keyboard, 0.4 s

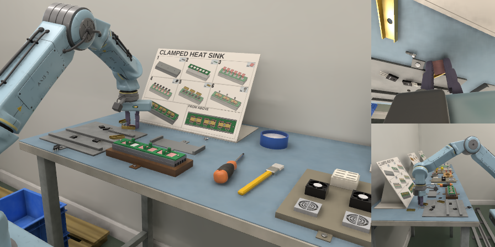R -190 326 1083, 1 100 1, 100 -1 -3, 19. Base. Camera 335, 0 28 96, 100 -2 0

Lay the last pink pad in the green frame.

> w5 x3
